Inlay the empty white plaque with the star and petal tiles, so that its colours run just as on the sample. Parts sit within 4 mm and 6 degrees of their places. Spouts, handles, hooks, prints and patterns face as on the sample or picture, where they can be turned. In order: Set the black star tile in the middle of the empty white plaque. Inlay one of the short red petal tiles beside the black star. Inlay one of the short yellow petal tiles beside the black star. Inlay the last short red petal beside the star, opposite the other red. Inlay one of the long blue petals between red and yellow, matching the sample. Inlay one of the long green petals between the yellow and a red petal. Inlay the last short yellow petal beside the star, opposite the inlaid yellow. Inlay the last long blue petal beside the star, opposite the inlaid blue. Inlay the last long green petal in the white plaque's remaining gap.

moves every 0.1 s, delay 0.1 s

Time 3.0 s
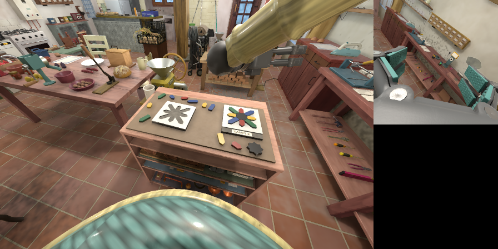C545 R578532365594507532532469411112e576460263 E530545

hold
B500500504
B500500516
B500500531
R498500501 B500500546
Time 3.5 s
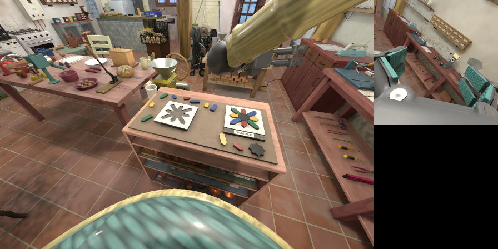C545 R578532365594507532533469411112e576460263 E530545

R497500501 B500500558
R498500501 B500500566
B500500571
B500500572
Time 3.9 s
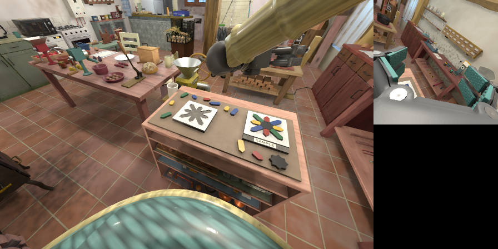C545 R577532365594507532533469411112e576460263 E530545

R499500500 B500500569
B500500563
B500500554
R501499499 B500500541
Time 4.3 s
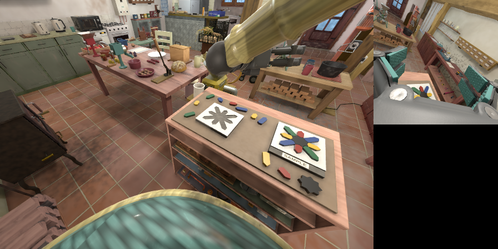C545 R577532365595507532532468411112e576460263 E530545

B500500527
hold
R502500499
hold
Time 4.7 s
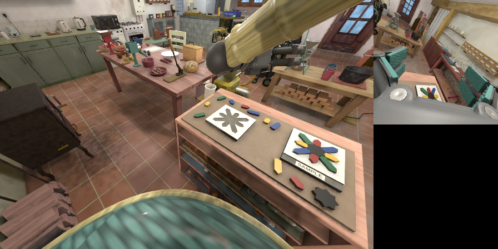C545 R578532365595507532532469411112e576460263 E530545

hold
hold
hold
E492500
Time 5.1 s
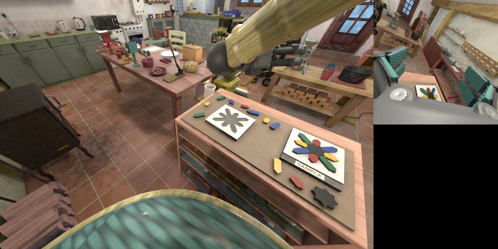C545 R578532365594507532533469411112e576460263 E530545

E468500
E435500
E403500
E385500
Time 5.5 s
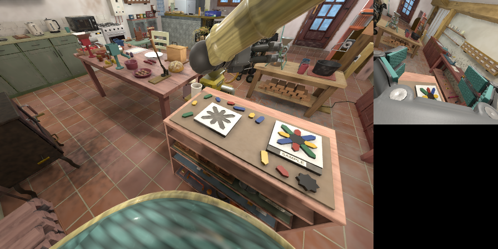C545 R547532378585507552551469420112e567460278 E518545

E386500
E407500
E441500
hold
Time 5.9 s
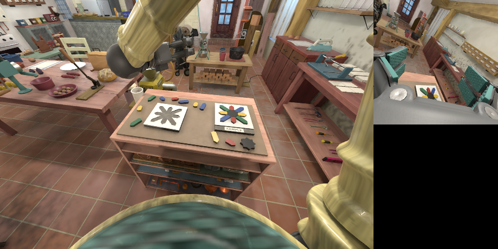C545 R482532385557507582579469448112e541460302 E493545

hold
hold
hold
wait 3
R502500500
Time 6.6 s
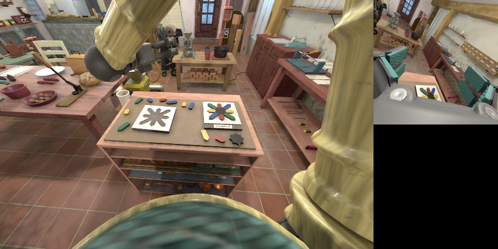C545 R476532384553507584581469451112e539460304 E491545

R507502502498501500500
R513504505497502500500e509499500
R520507507495502501500e512498499
R527509508493503501500e518498499
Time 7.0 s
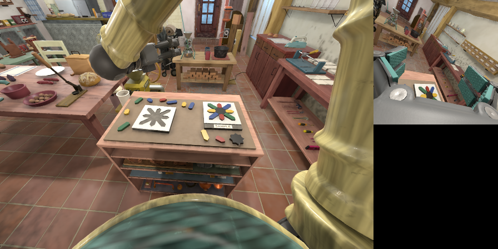C545 R483534386555512582580466451112e542459304 E491545

R534512508491504501500e523498500
R541516509490505502500e527499500
R545519509488505503500e531499499
R550522507486505504500e535500499
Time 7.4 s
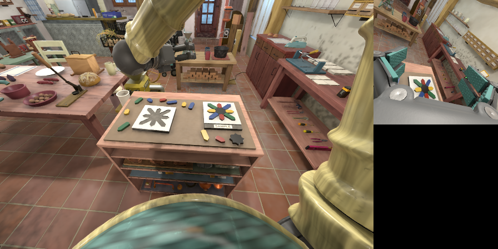C545 R498541390560524576578461451112e553459304 E491545

R553525505486505505500e539501498
R556529502485505506500e541502498
R557534499483505507500e543504497
R556537495482506509500e545506496
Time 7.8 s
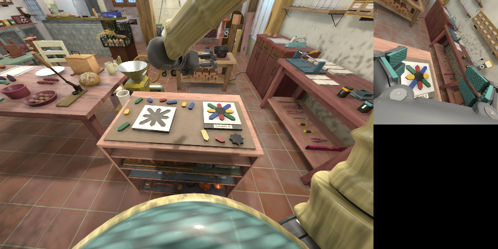C545 R522553391562545564578457455112e571460303 E491545

R555540490482506510500e547508495
R552541486483505511500e548509494
R547543482483504513500e548511494
R542545479484504514500e547513493
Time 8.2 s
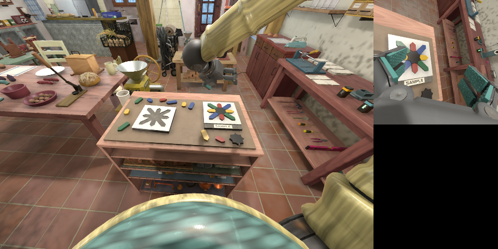C545 R544571386556569545582459460112e591463301 E491545

R537544477484504515500e546515493
R532544474485504515500e545517493
R526542472486503516500e543518492
R520540472488503516500e540518492
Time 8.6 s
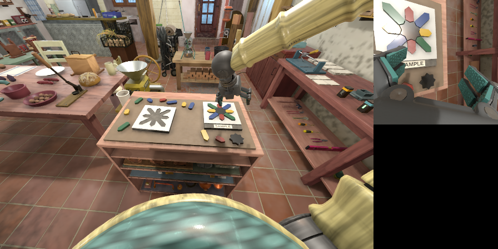C545 R559591376540588525588470464112e610470297 E491545

R515536472489503516500e537519492
R510534473490503515500e535519493
R506530475491503514500e531519494
R504526477492502513500e527518494
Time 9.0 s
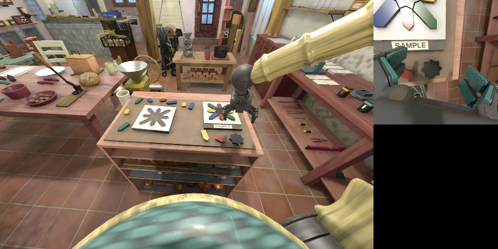C545 R564606364520597510592485464112e625479294 E491545

R501522480494502512500e524516494
R500518482495502510500e520515495
R499514485496502508500e517513496
R498511489497501506500e513510497
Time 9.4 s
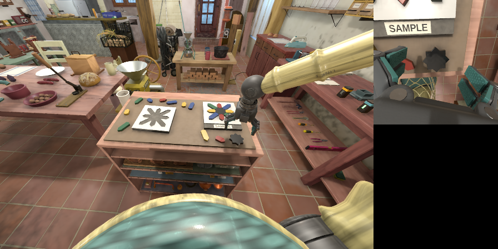C545 R564614357505600502592496462112e634485292 E491545

R498508492498501505500e509507498
R499504495498501503500e505505498
R499501498
hold
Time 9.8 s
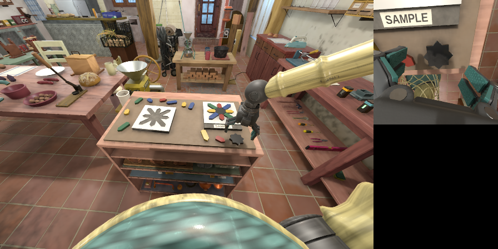C545 R564616354500600500592500461112e637487291 E491545

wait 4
R499499500
hold
hold
hold
R502504502500501500473
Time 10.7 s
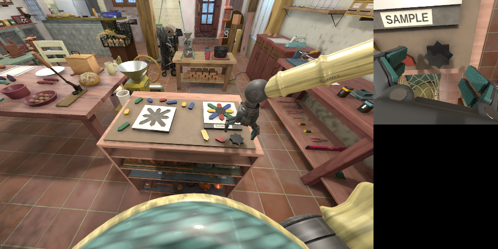C545 R564616354500600500592500461112e637487291 E491545

R504510504
R504515504500501500500
R504517503500502500500
R502516502
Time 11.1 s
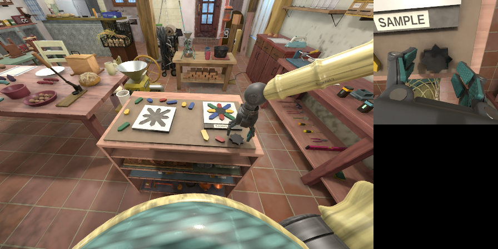C545 R566622356500600500591500459085e636488295 E491545

R500514500
R500510500
R500506500
hold
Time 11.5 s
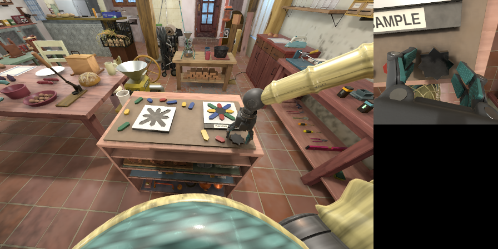C545 R566627356500600500591500458085e635489299 E491545

R499500499
R499500500500500500460
R499500500500500500460
R500499500500500500460
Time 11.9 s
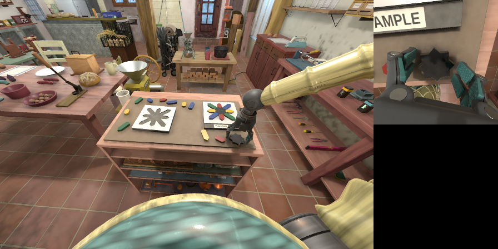C545 R566627356500600500591500458074e635489299 E491545

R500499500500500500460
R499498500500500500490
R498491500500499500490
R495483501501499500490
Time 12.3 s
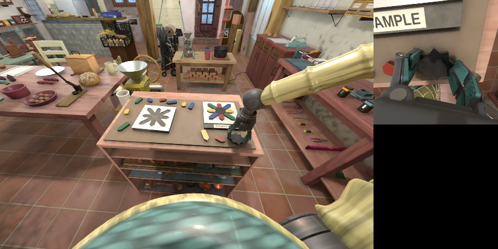C545 R566625356500600500591500459072e635489298 E491545

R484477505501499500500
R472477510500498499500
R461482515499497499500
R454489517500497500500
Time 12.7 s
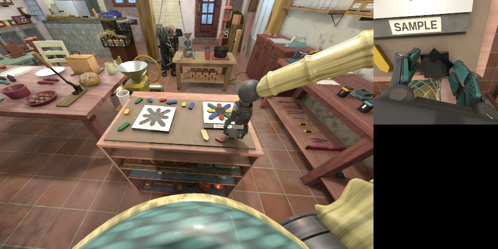C545 R555617360501600500592499462073e628485301 E491545

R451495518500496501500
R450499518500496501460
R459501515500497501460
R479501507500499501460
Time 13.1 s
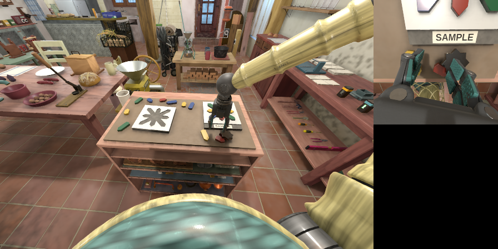C545 R534615367501600500594499467028e612482314 E491545

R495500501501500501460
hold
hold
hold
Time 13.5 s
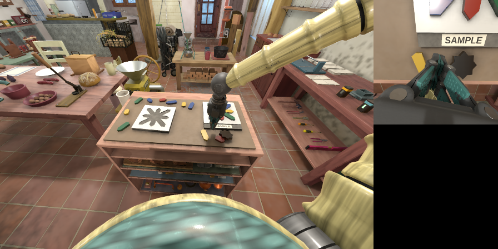C545 R534615368500600500594500467000e611482315 E491545

R506500498498501501540
R514500496496502503540
R522500494493503505540
R527500492491504506540
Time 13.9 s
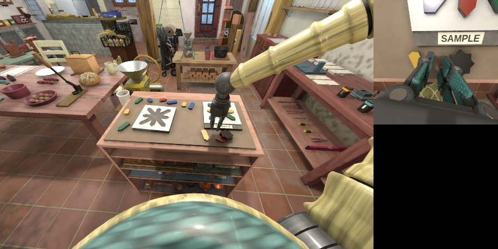C545 R539615366496600495593502464041e620486313 E491545

R528501492491504506540
R526503493492503506500
R520504494493502504500
R514504496495502503500
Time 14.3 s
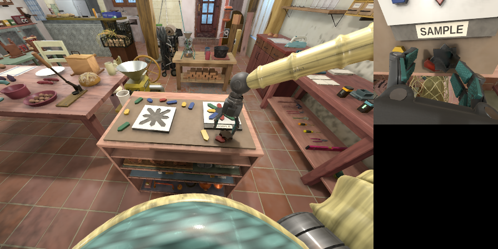C545 R550617363487598483591505459081e636497308 E491545

R506502498
hold
hold
hold
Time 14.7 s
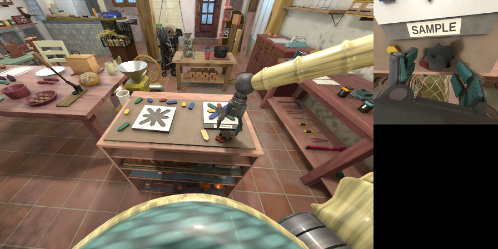C545 R552617363486597481591505458081e639499307 E491545

R501506499
R503512498500499499500
R502515499
R500515500499500499500
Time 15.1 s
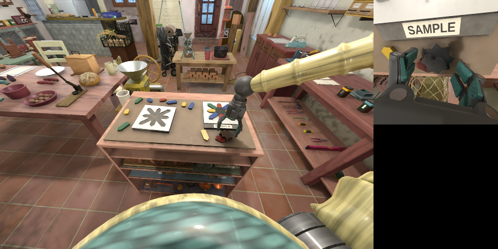C545 R553621362487597481591504459081e638500309 E491545

R500512500
R500508500
hold
hold
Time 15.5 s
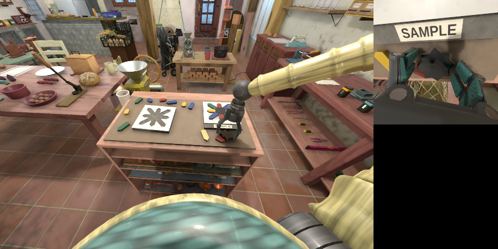C545 R553625362487597480591504459081e637501311 E491545

R499500499501500500460
R499500499501500500460
R500499500500500500460
R500500500500500500490
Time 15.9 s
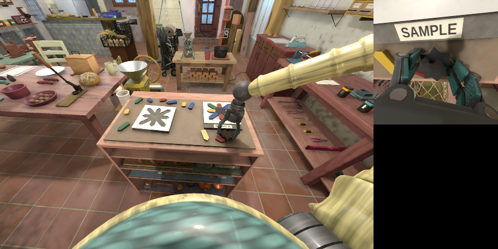C545 R553625362487597481591504459072e637501311 E491545

R499498500500500500490
R497491500500500500490
R494484502500499500500
R484480506501498499500
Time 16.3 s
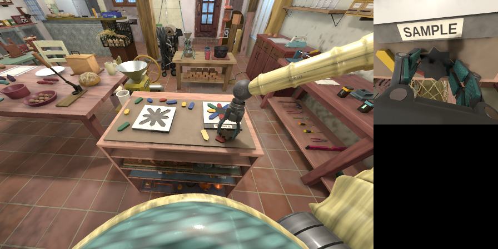C545 R552622363487597481591504459072e636499310 E491545

R472480510501498499500
R460485513502497498500
R454491516503496498500
R451496516503496499500
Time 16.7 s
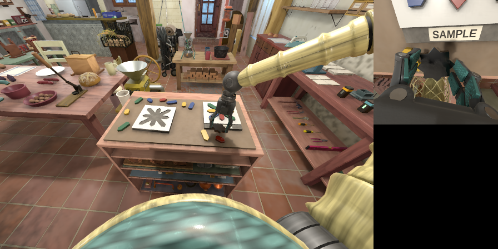C545 R536616368491598483593502463072e622493318 E491545

R451499517503496499500
R451500517503496499500
R451500517503496500500
R451499517503496500500
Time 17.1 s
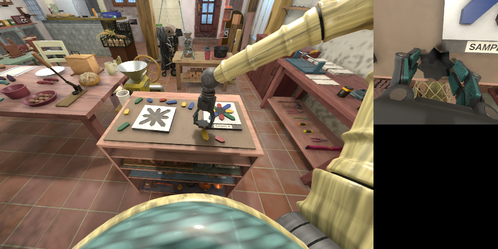C545 R515615375494599486595502469072e603490330 E491545

R451499517503496499500
R451500518504496499500
R451500518504496499500
R451499517503496499500
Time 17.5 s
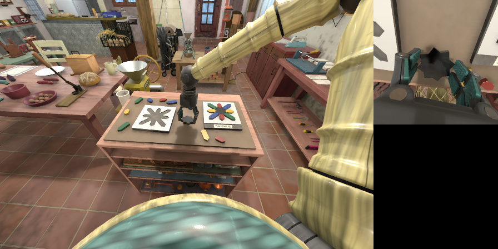C545 R492615383497600491597501476072e582490339 E491545

R452500517503496499500e454503514
R452500518504496500500e454504512
R451500517504496500500
R452500517504496499500
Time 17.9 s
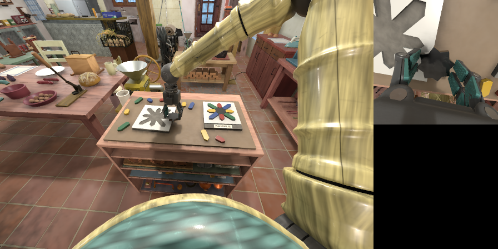C545 R471615390499600495598500482072e563492344 E491545

R453502517503496499500
R458505515503496500500
R466507512503497500500
R476506510503498500500
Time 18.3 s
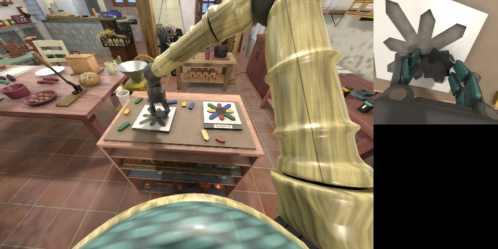C545 R455617395500600498599500487072e546497348 E491545

R484504507
R492502504
hold
hold
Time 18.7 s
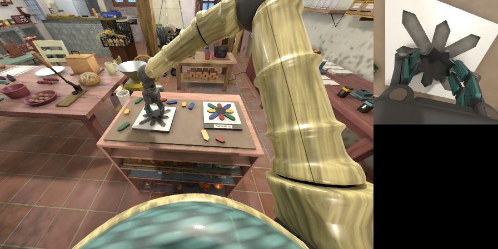C545 R451619397500600500599500488072e542499349 E491545

R500499499
hold
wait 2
R501500499
hold
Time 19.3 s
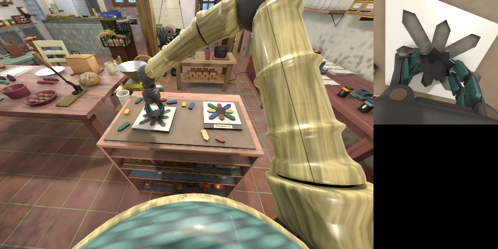C545 R451619397500600500599500488072e542499349 E491545

hold
hold
R499500500
R497501500
R495502500
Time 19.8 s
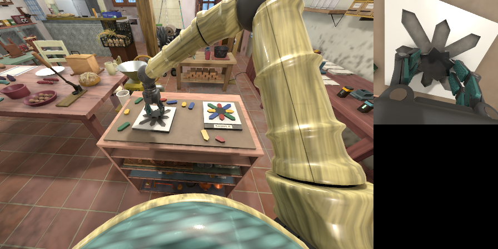C545 R450619397500600500599500488072e542499350 E491545

R496504500
R498505500
R500505500
R500504500
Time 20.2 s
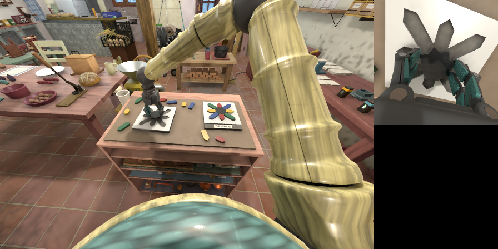C545 R449622397500600500599500488072e540501350 E491545

R500504500
R500505500
R500504500
hold
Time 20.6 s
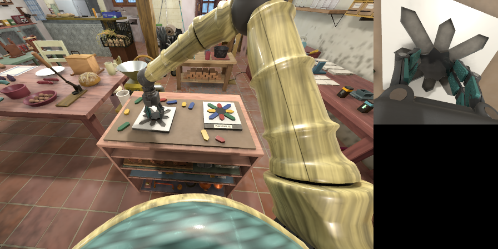C545 R449623397500600500599500488072e540501351 E491545

hold
R500501500500500500510
R500501500500500500508
hold
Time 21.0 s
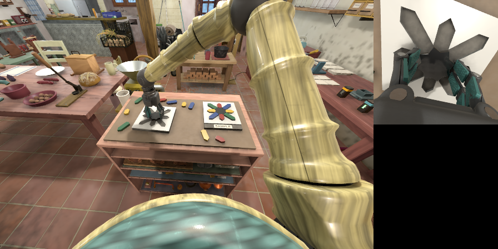C545 R449624397501600500599499488082e539501351 E491545

hold
R500498500
R500490500
R504481498500498500467e507488493
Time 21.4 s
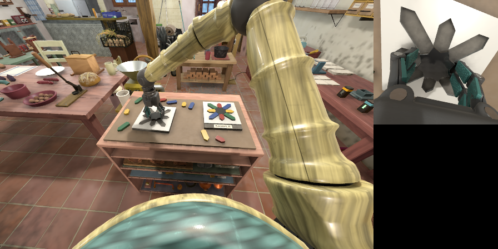C545 R449621397501600500599500488077e540501350 E491545

R516476493502494500500
R528477487503491500500
R540483483504487500500
R547491480505485500500
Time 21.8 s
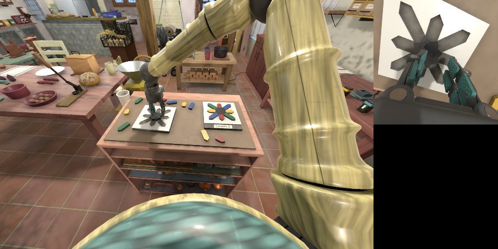C545 R460613392500600505600500501047e552492345 E491545

R549496478505484500500
R549498478505483501500
R549500479505483501500
R550500479505484501500e550490478
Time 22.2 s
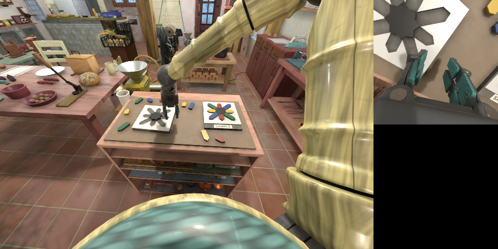C545 R482612383496599513597500525047e574486337 E491545

R549499478505484501500e551492476
R548499478505484501500e556497475
R549500478505484502500e560503475
R549500479504484503500e564508472
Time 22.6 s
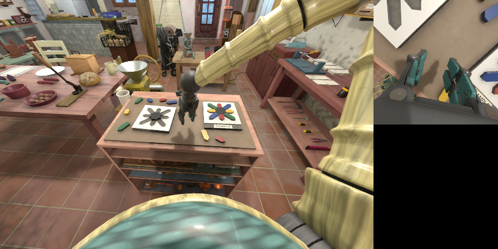C545 R503612374490598519588500548047e598484326 E491545

R549500479504483503500e568514469
R549500478504484502500e571522466
R547501479504484503500e571528464
R545503480504485503500e564527460
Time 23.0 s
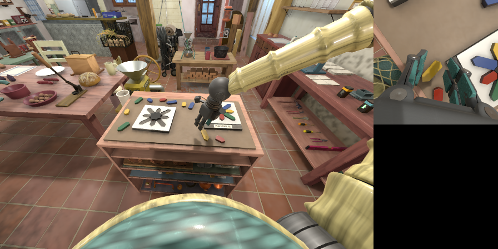C545 R524612365479595522573500568047e629493311 E491545

R541507482503487503500e554528462
R534510484502489502500e547532468
R524510489501491501500
R516508494501494501500
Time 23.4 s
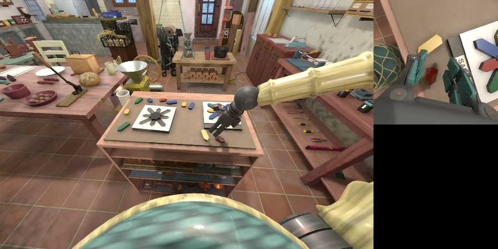C545 R540616358471593521559500581047e650506297 E491545

R508504497
hold
hold
hold
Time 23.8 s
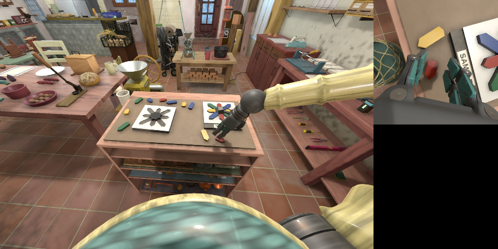C545 R541617358471593521558500581047e653509295 E491545

hold
hold
R499506499
R498512499500501499500
